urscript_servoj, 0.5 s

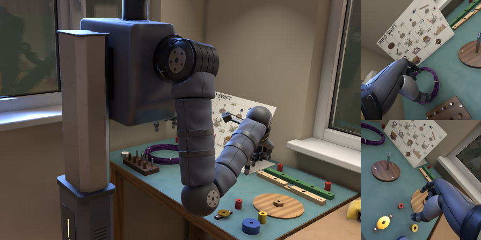R joints -11 17 2 134 32 -87 -8, 374 -194 157, -6 9 -99, 90 43 -2, 45, tips 15 4 125, 15 84 126, 7 44 74, -10 40 66, -21 39 60. L joints -14 16 7 139 19 -88 3, 378 260 172, 0 0 -100, -100 9 0, 45, tips 15 -4 125, 15 -84 126, 6 -44 74, -10 -40 66, -21 -39 60. Torso joints 778. Base. Camera -588 -953 658, 63 73 -28, 76 -64 4
servoj([-0.1968, 0.2964, 0.0290, 2.3468, 0.5609, -1.5174, -0.1313]) # right
rq_move(135) # right
set_thumb([0.015, 0.004, 0.125]) # right
set_index([0.015, 0.084, 0.126]) # right
set_middle([0.007, 0.044, 0.074]) # right
set_ring([-0.010, 0.040, 0.066]) # right
set_little([-0.021, 0.039, 0.060]) # right
servoj([-0.2491, 0.2753, 0.1299, 2.4299, 0.3270, -1.5295, 0.0525]) # left
rq_move(135) # left
set_thumb([0.015, -0.004, 0.125]) # left
set_index([0.015, -0.084, 0.126]) # left
set_middle([0.006, -0.044, 0.074]) # left
set_ring([-0.010, -0.040, 0.066]) # left
set_little([-0.021, -0.039, 0.060]) # left
set_torso([0.778])
set_base([0.000, 0.000, 0.0000])

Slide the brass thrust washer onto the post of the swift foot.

servoj([-0.4261, 0.3295, 0.1015, 2.1525, 0.9495, -1.3374, -0.4821]) # right
rq_move(165) # right
set_thumb([0.015, 0.012, 0.125]) # right
set_index([0.015, 0.077, 0.126]) # right
set_little([-0.021, 0.039, 0.059]) # right
servoj([-0.6115, 0.2265, 0.2740, 2.4574, 0.1825, -1.2565, 0.2762]) # left
rq_move(206) # left
set_thumb([0.015, -0.022, 0.125]) # left
set_index([0.015, -0.067, 0.126]) # left
set_base([0.000, 0.000, -0.0001])
